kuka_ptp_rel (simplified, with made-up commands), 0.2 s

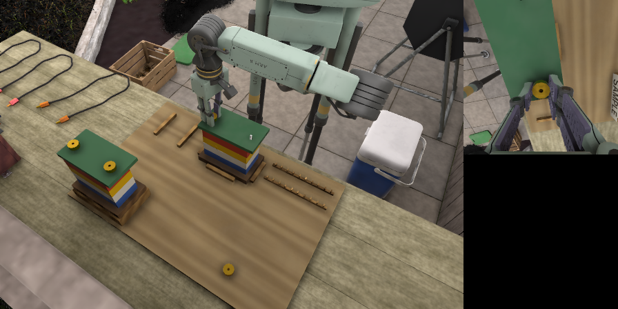R joints -33 117 60 123 51 98 -158, 469 -209 178, 0 0 -100, 85 -53 0, 25. Torso joints 616. Base. Camera 1076 -22 824, -59 -13 -80, -21 98 0

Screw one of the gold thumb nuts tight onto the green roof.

PTP_REL {A1 3.24, A2 -4.67, A3 -1.82, A4 -0.01, A5 2.35, A6 4.52, A7 17.51}
GRIP(0.1)
